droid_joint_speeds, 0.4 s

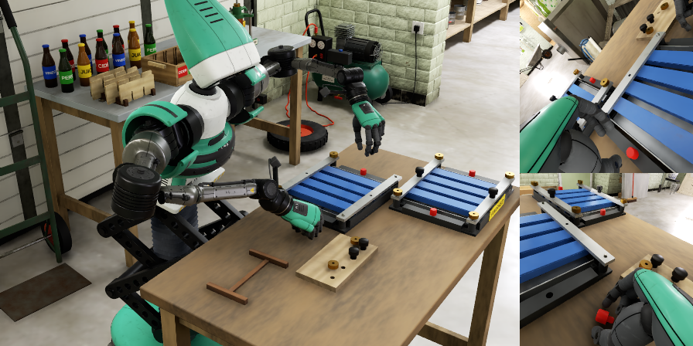R joints 120 68 -120 134 62 -33 70, 440 -78 16, -14 44 -89, 95 31 0, 17, tips 15 25 125, 15 69 126, 7 44 74, -10 40 66, -21 39 59. L joints 102 93 -79 126 98 -55 -6, 472 282 105, 6 -3 -100, -79 61 -7, 34, tips 15 -22 124, 24 -71 125, 6 -71 125, -10 -40 66, -22 -39 60. Torso joints 145. Base. Camera 995 -1469 940, -40 80 -45, 90 44 0

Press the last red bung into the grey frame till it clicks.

[0.09, -0.37, 0.11, 0.11, -0.31, -0.72, 0.30, 0.82, 0.000, 0.000, 0.000, 0.000, 0.000, 0.000, 0.000, 0.000, 0.000, 0.000, 0.000, 0.000, 0.000, 0.000, 0.000, 0.00, 0.00, 0.00, 0.00, 0.00, 0.00, 0.00, 0.65, 0.000, 0.000, 0.000, 0.000, 0.000, 0.000, 0.000, 0.000, 0.000, 0.000, 0.000, 0.000, 0.000, 0.000, 0.000, 0.000, 0.000, 0.000, 0.000]
